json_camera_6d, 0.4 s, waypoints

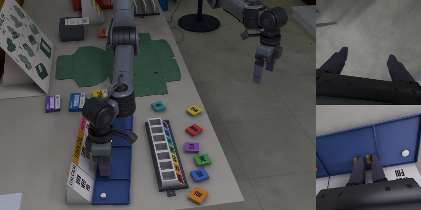R -155 188 1170, 1 81 59, 1 59 -81, 19. L 379 -113 1414, 0 81 59, 61 -47 64, 94. Base. Camera 1669, 0 -81 -59
{"right": {"position": [-0.155, 0.188, 1.170], "rotation": [1.000, -0.014, 0.005, 0.012, 0.590, -0.807], "gripper": 0.019}, "left": {"position": [0.379, -0.113, 1.414], "rotation": [-0.796, -0.356, 0.491, 0.606, -0.467, 0.644], "gripper": 0.094}, "base": [0.000, 0.000, 0.000]}

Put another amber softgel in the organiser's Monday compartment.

{"right": {"position": [-0.156, 0.197, 1.177], "rotation": [1.000, -0.003, 0.005, 0.005, 0.590, -0.808], "gripper": 0.019}, "left": {"position": [0.379, -0.113, 1.414], "rotation": [-0.796, -0.356, 0.490, 0.606, -0.468, 0.644], "gripper": 0.094}, "base": [0.000, 0.000, 0.000]}
